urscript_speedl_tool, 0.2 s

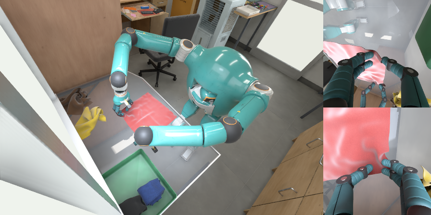R -125 713 523, 3 100 2, -76 4 -65, 19, tips 0 -18 145, 12 18 146, -12 17 146. L -1 707 364, 1 90 44, -77 29 -57, 18, tips 0 19 145, 12 -16 146, -12 -17 146. Base. Camera 1574, 9 78 62, 99 -12 0

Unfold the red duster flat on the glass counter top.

speedl(in_tool([0.001, 0.003, -0.016, 0.00, 0.00, 0.00]), a=5) # right
rq_move(186) # right
set_thumb([0.000, -0.010, 0.004]) # right
set_index([0.000, 0.000, 0.000]) # right
set_middle([0.000, 0.005, 0.002]) # right
speedl(in_tool([-0.015, 0.022, -0.016, 0.00, 0.00, 0.00]), a=5) # left
rq_move(190) # left
set_thumb([0.000, -0.007, 0.001]) # left
set_index([0.000, 0.000, 0.000]) # left
set_middle([0.000, 0.000, 0.000]) # left
set_base([0.000, 0.000, 0.00])
